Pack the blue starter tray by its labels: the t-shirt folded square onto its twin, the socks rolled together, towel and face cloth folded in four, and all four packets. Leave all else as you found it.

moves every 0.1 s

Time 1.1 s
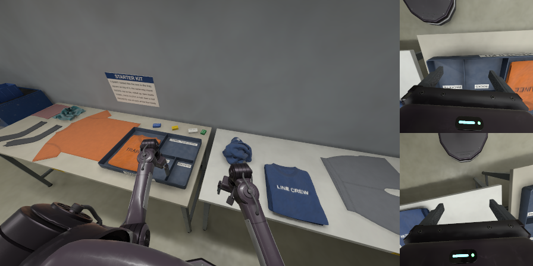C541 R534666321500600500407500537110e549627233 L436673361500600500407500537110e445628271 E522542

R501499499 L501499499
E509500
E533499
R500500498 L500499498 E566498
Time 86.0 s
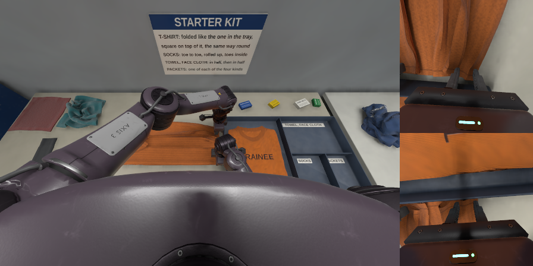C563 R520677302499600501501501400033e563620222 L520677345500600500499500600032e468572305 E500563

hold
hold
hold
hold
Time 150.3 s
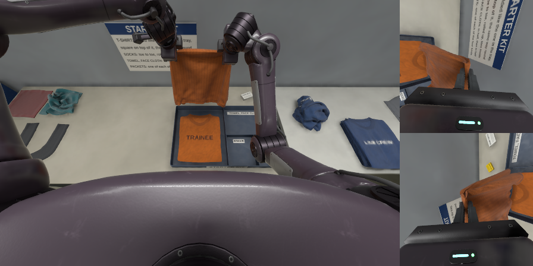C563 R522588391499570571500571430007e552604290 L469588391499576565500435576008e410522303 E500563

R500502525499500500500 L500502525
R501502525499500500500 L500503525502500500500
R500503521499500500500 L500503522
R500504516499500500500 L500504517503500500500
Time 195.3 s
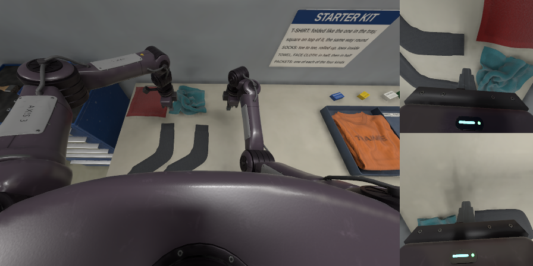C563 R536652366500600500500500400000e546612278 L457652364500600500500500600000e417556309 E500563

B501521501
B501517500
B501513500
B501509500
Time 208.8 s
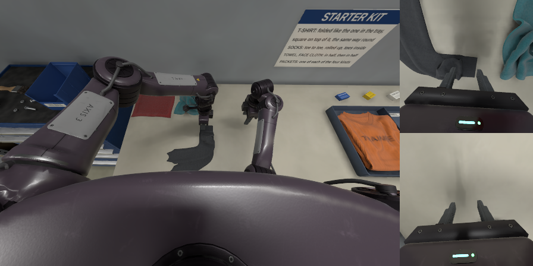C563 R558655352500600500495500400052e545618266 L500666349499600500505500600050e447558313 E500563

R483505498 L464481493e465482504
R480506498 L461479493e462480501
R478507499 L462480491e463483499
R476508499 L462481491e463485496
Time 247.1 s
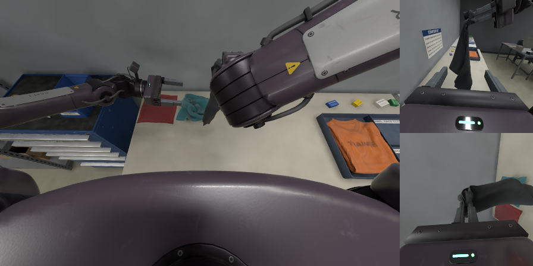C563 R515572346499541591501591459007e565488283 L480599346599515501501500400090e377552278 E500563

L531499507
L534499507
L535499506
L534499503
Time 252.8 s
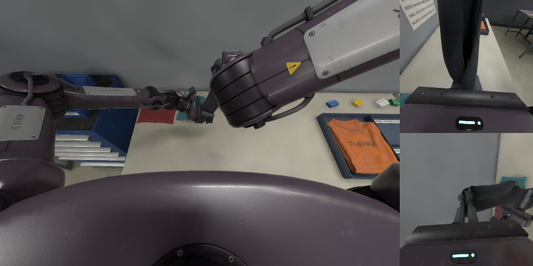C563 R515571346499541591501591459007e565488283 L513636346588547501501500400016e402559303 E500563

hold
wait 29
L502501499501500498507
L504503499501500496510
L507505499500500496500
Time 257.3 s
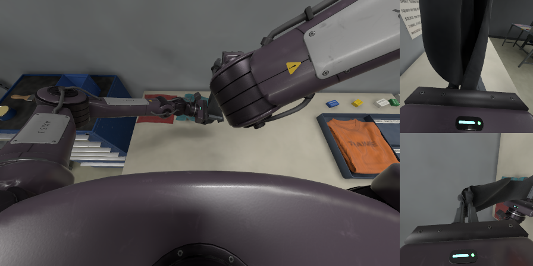C563 R515571346499541591501591459007e565488283 L523640347594534501501500400026e409570304 E500563

hold
hold
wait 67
R500499498501498500500 L500499498501500500512
R500499498501495500500 L500499498501500500535
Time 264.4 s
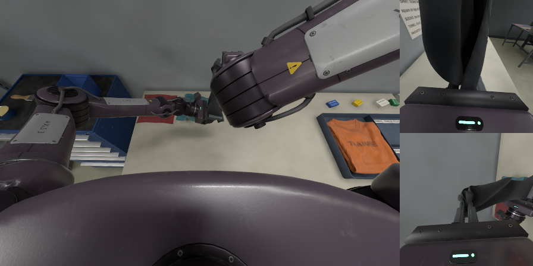C563 R515571346498541591502591459007e565488283 L523640347594534501501500400026e409570304 E500563

R501499498500492500500 L499500499500500500500
R502499498500491500500e543514500 L499500499500500500540
R502499499500490501500 L499499499500500500540e502498502
R501499499500489501500e552526496 L499499499500500500540
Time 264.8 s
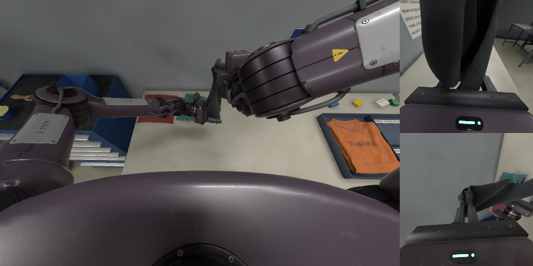C563 R515571346488541590506591459007e581492282 L522640347594534501501500400059e409570304 E500563

R500499498500489500500e557535496 L499499499500500500534
R499499497500488500500e557543492
R499499498501487500500e557550485 L498499498500500499500
R499499498501485500500e552553478
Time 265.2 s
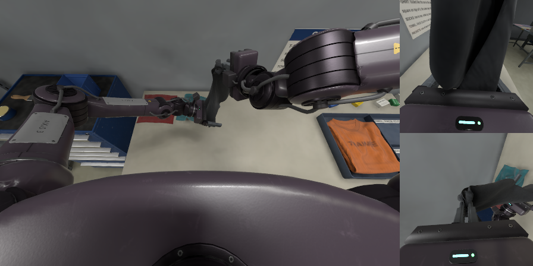C563 R515571346470541586513591461007e605509278 L521640346594534501501500400100e408570304 E500563

R499499498501485500500e543552476 L499499499500500499500
R499498498501485500500 L499499499500500499500
R499498498501484499500 L498500499500500499500
R499498499501484499500 L497499499500500498500
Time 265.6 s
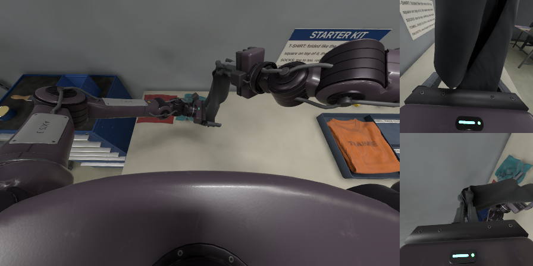C563 R515571346454541579520591464007e619528267 L521640347595533501501500400100e407570303 E500563

R498499499500485500500e512525485 L497499499
R498499498500485500500 L497500499500500499500
R499499498501485500500 L498499499500500499500
R499499499501486500500
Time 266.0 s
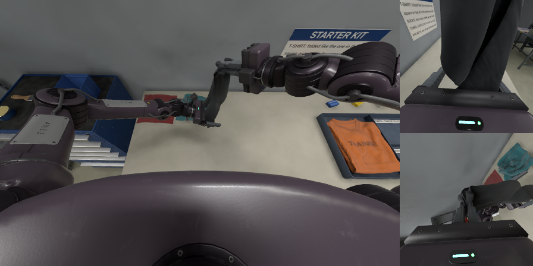C563 R515571346435540565528591471007e624537260 L520640347595531501501500400100e407571303 E500563

R499499498500488500500 L499499499500500499500
R499499498500491500500
L499499498501500499500
hold
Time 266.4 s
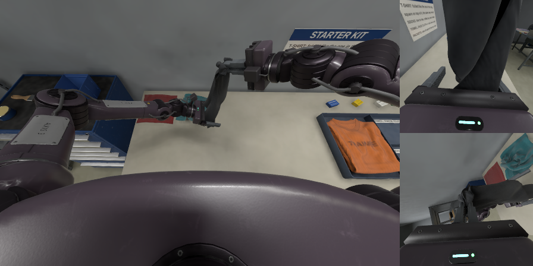C563 R515571346427540556532592475007e624538259 L520640347596529501501500400100e407572303 E500563

hold
hold
hold
hold
R497500499 L498499500
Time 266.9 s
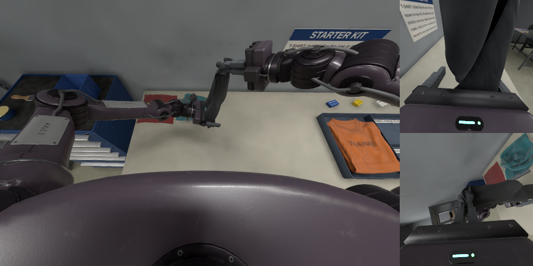C563 R515571346427540556532592475007e624538259 L520640347596529501501500400100e407572303 E500563

hold
L498499499
hold
hold
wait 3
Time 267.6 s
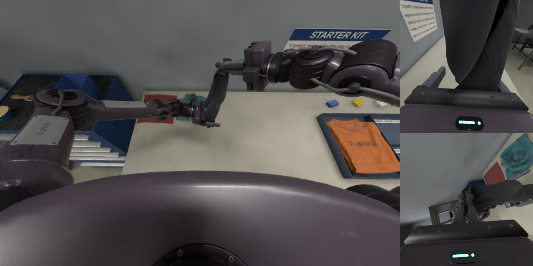C563 R515571346427540556532592475007e624538260 L520640347596529501501500400100e407572303 E500563

hold
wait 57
L495504496500500498488
L492508494500500497464
L492508493500500497500
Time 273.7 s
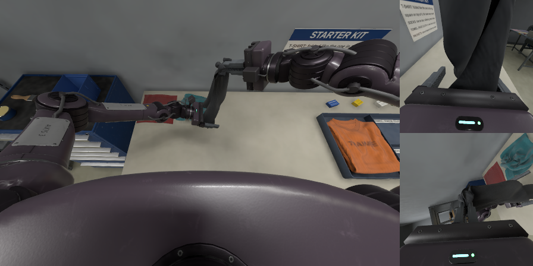C563 R515571346427540556532592475007e624538260 L518642346596528501501500400100e406573301 E500563

L495505494500500497500
hold
L499500498
hold
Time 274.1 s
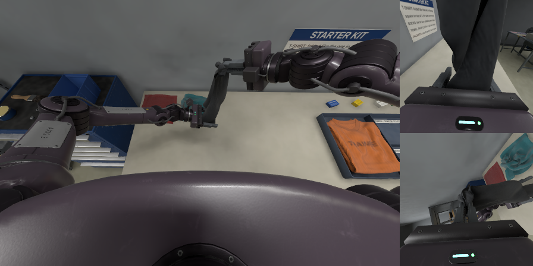C563 R515571346427540556532592475007e624538260 L517644344597525501501500400064e406575301 E500563

L499500499500500500490
L499500499500500500490
L499499498500500500490
L499499498500500500490
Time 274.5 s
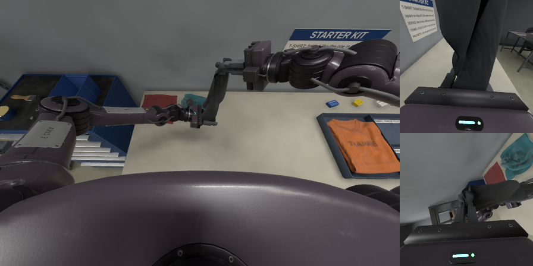C563 R515571346427540556532592475007e624538260 L517644344597525501501500400044e406576300 E500563

L499499498500500500496
hold
hold
hold
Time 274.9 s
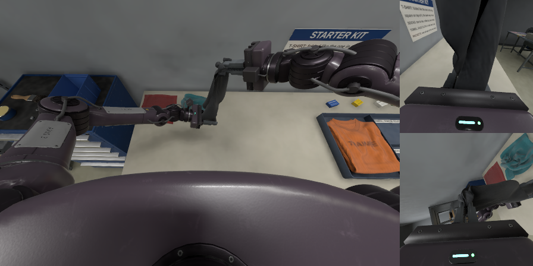C563 R515571346427540556532592475007e624538260 L517644344597525501501500400040e406575300 E500563

L499499499500500499490
L499499499500500499490
L500499499500500500497
hold
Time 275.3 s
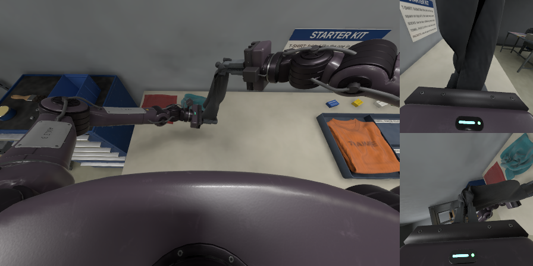C563 R515571346427540556532592475007e624538260 L517644344597524501501500400030e406576300 E500563

hold
L499499499500500500508
hold
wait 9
L499500498
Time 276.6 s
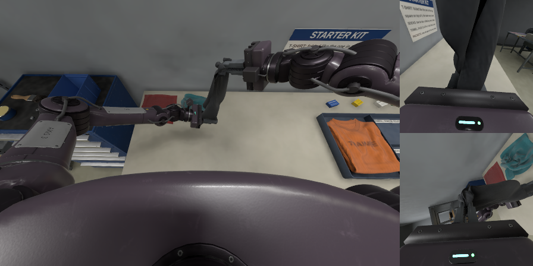C563 R515571346427540556532592475007e624538260 L517644344597524501501500400028e406576300 E500563

hold
hold
L499499499
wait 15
L499497499501500500492
L499495499501500500490
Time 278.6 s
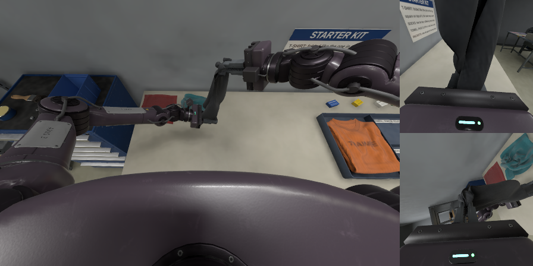C563 R515571346427540556532592475007e624538260 L517643344597525501501500400028e406576300 E500563

L499495499500500500490
L499496498
L499497498
L499498499500500500491
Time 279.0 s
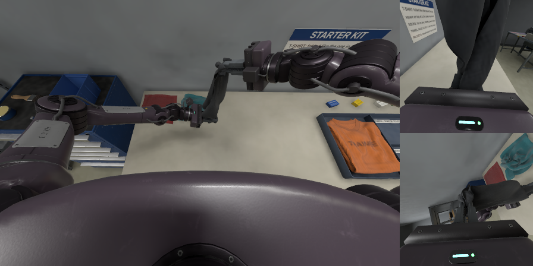C563 R515571346427540556532592475007e624538260 L517642344597525501501500400012e405575300 E500563

hold
L500499498500500500495
L500499498500500500495
hold
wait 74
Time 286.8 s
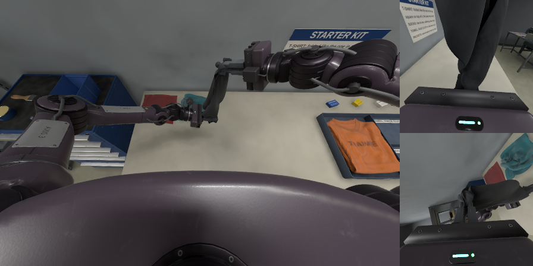C563 R515571346427540556532592475007e624538260 L517642344597525501501500400005e405574300 E500563

R500500497 L499499499497499500500
R502502495 L499499499492498499500
R504503493 L499499498487497499500
R505504492 L499500498484496500500
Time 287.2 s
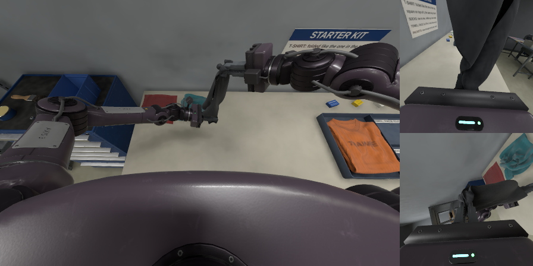C563 R516572345427540556532592475007e625539258 L517642344597524501504488401005e405576300 E500563

R505505492 L499499499483496500500
R505505493 L499500499483496500500
R504504494 L499499500483495500500
R503504495 L499499499482495500500
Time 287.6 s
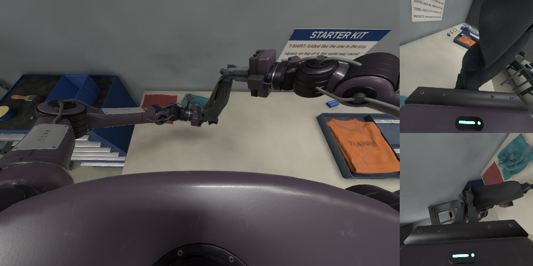C563 R519574343427540556532592475007e626542254 L517642344597524501510463408005e404577299 E500563

R502504495 L499499498482495500500
R501504495 L499499499483496500500
R501504496 L499499499483496500500
R501503496 L499499499483495500500
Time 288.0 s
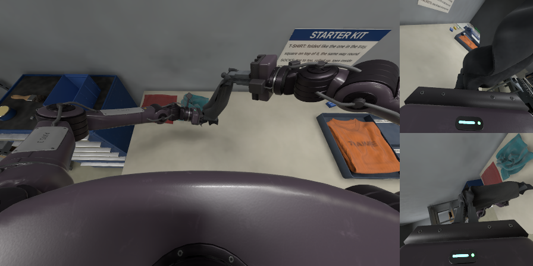C563 R520577341427540556532592475007e627544252 L517642344597524501516440422005e403579297 E500563

R500503496 L499500498483495500500
R500503496 L499499499483496500500
R500503496 L499499499482496500500
R500503496 L499499499482495500500
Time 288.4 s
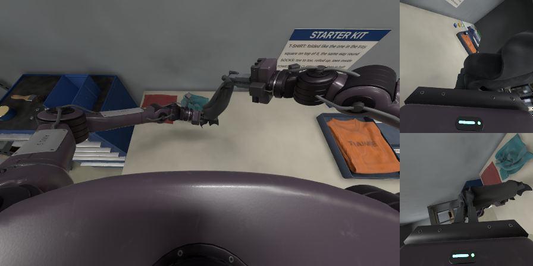C563 R520578340427540556532592475007e627545250 L517642344597525501521421442005e403581296 E500563

R500503496 L499499499483495499500
R500504496 L499499498483496499500
R500504496 L499499499483496500500
R501503496 L499499499483495500500
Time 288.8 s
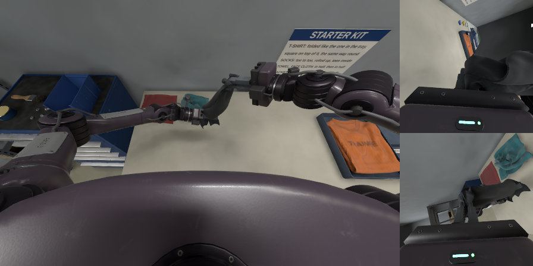C563 R521580339427540556532592475007e627546249 L517642344597524501523409466005e402583294 E500563

R501503497 L499500499482495500500
R500503496 L499499499482496500500
R500503496 L499499499483496500500
R501504497 L499499499483496500500
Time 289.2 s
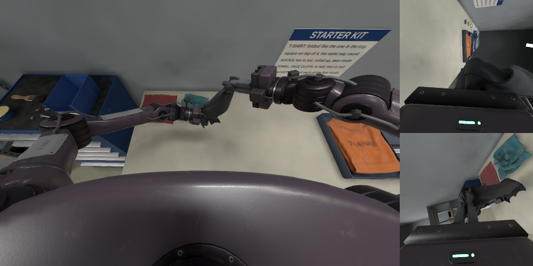C563 R521582338427540556532592475007e627547248 L517642344597525501525404490005e402585293 E500563

R501504497 L499499498483495500500
R500503497 L499499499483495500500
R500503496 L499499499483496499500
R501503497 L499500499482496499500
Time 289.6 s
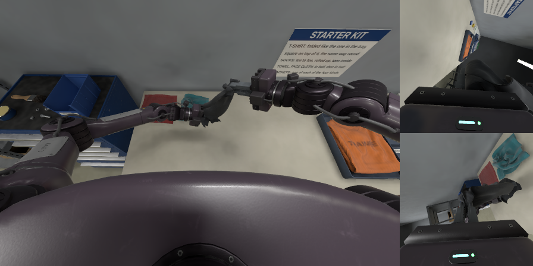C563 R522584337427540556532592475007e627548246 L517642344597525502524405521005e402587292 E500563

R500503497 L499499499482495500500
R500503497 L499499498483495500500e501501500
R499503496 L499499499483496500500
R499503496 L499499499483496500500
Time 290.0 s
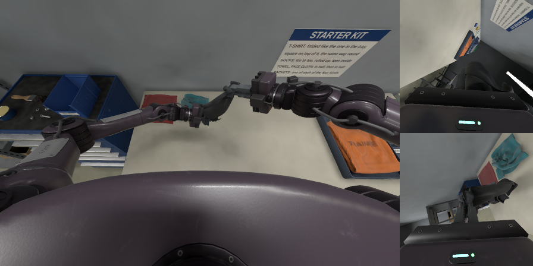C563 R522586337427540556532592475007e627549245 L517642344597525502521414547005e402588291 E500563

R499503497 L499499498483496500500
R498503497 L499499499483495500500
R497503497 L499500499482495500500
R497502497 L499499499482496499500
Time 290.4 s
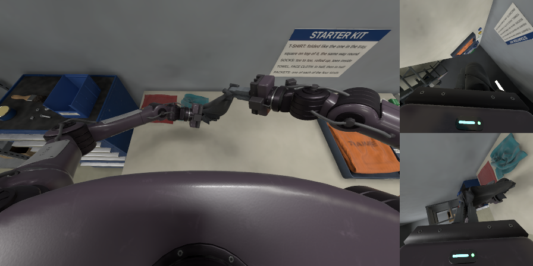C563 R522587336427540556532592475007e627549245 L517642344597525502517430569005e403590289 E500563

R498502497 L499499499483496500500
R498503497 L499499498483496500500
R498503497 L500499498483495500500
R498503497 L499499499482495500500
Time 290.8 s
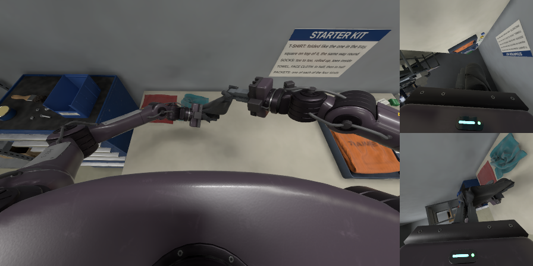C563 R522589335427540556532592475007e627549245 L517642344597525502511451586005e403592288 E500563

R498503497 L499499499482496499500
R498503497 L499499498483496499500
R498503497 L499499499483495500490
R498502497 L499500499483496500500
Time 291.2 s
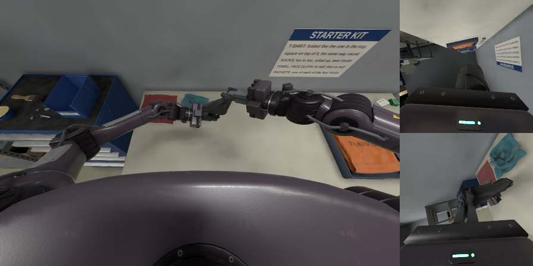C563 R521591335427540556532592475007e627549246 L517642344597525502504475597005e404594287 E500563

R498502498 L499499499486497500500
R499501498 L499499499491497500500
L499499498495499500500
hold
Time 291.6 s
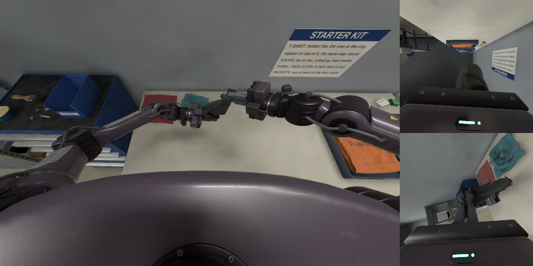C563 R521591334427540556532592475007e627549246 L517642344597525501501491600004e405595286 E500563

hold
R499499499
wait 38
R499501497 L499500499496498500500
R500502495 L499500499492497500500
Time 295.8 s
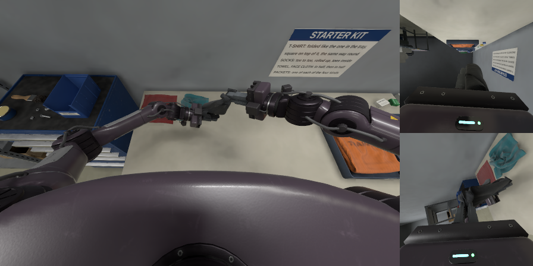C563 R521592334427540556532592475007e627549246 L517642344597525502500493600004e405595286 E500563

R500503494 L499499499488497500500
R501505493 L499499499484496500500
R501506493 L499499499482496499500
R500506492 L500499499483496499500
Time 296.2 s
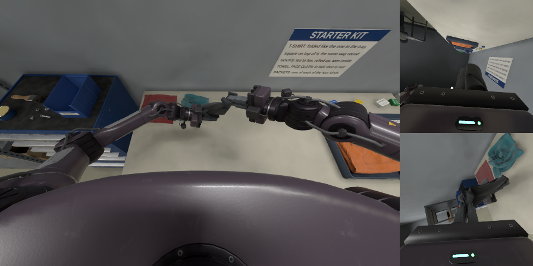C563 R522594332427540556532592475007e627551243 L517642345597525502495515599004e406597285 E500563

R500505492 L500499498483496500500
R500505493 L499499498483495500500
R499505493 L498499499483495500500
R498505493 L498500499482496500500
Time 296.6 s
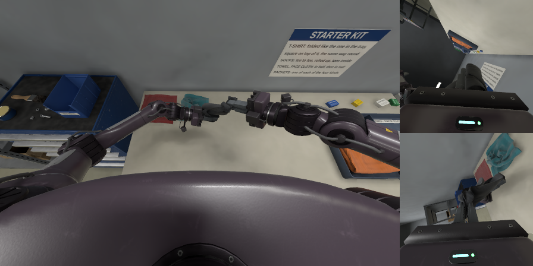C563 R522597329427540556532592475007e627552241 L517642344597525502488540591004e407599284 E500563

R498505494 L499499499482496500500
R498506494 L500499499483496500500
R497505494 L499499499483496499500
R497504494 L499500499483495499500e502501500
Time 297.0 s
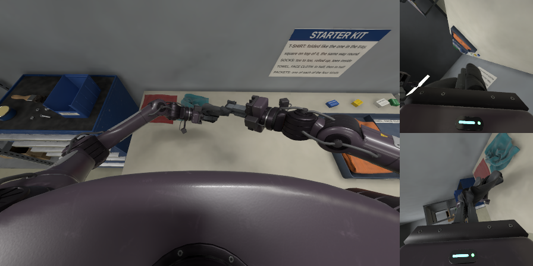C563 R521599327427540556532592475007e627552240 L517642344597525501483563576004e408601283 E500563

R497505493 L499499499483495500500
R497506494 L498499498483496500500
R497505494 L499499498483496500500
R498505495 L499499499483495500500
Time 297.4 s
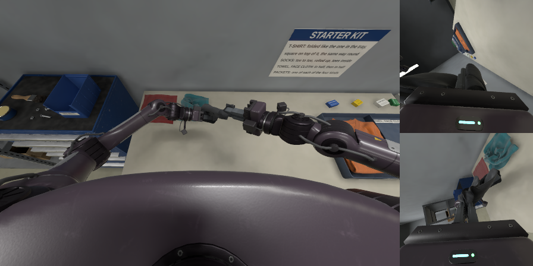C563 R521602325427540556532592475007e627552241 L517642344597525501478580556004e409601283 E500563

R498505495 L499499499483496500500
R497506494 L499499499483496499500
R497506494 L499499499483495499500
R497505495 L499500499482495500500
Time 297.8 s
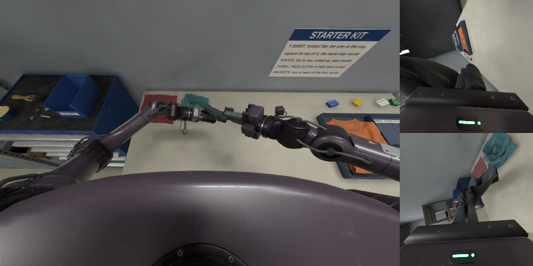C563 R520605324427540556532592475007e627552241 L517642344597525501476592532004e410603281 E500563

R498505495 L499500499482496500500
R498505496 L499499499483496500500
R498506496 L499499499483496500500
R497505496 L499499499483496500500
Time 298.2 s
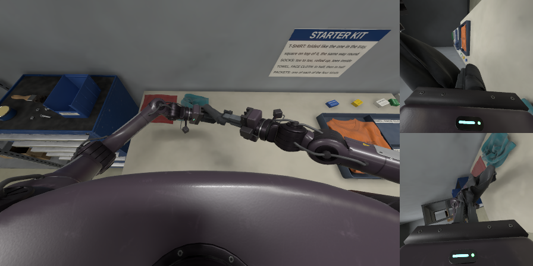C563 R519607323427540556532592475007e627552243 L517642344597525501475596508004e412605281 E500563

R497505496 L499499499483495499500
R498505496 L499499498483495499500
R498506496 L499499498482496500500
R497506496 L499499499482496500500
